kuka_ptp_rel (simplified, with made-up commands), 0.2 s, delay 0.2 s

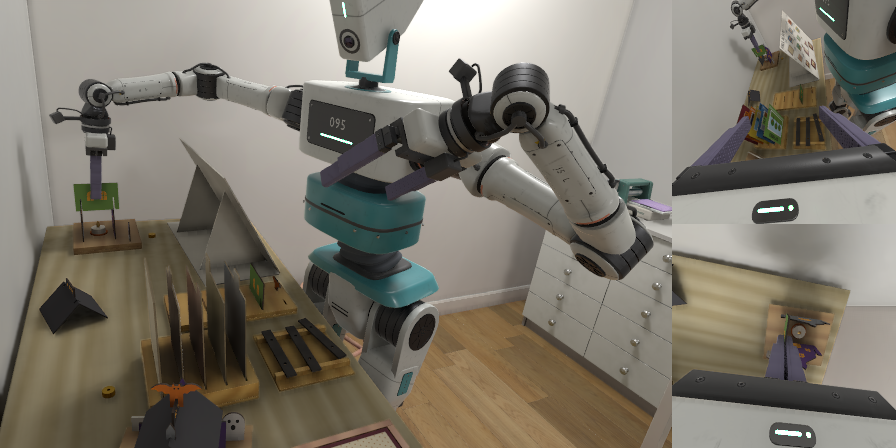R joints 111 71 -119 75 -82 79 17, 479 -544 968, 6 -2 -100, -26 -97 0, 2. L joints 16 76 22 116 136 -94 121, 323 258 1204, 9 -79 -61, -96 9 -26, 128. Torso joints 404. Base. Camera 830 729 1398, -65 -67 -36, -74 67 10

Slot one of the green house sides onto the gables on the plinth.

R: PTP_REL {A1 -0.09, A2 0.02, A3 -0.01, A4 -0.01, A5 0.01, A6 -0.08, A7 -0.03}
R: GRIP(0.0)
L: PTP_REL {A1 0.04, A2 0.07, A3 -0.10, A4 0.00, A5 0.02, A6 0.07, A7 -0.03}
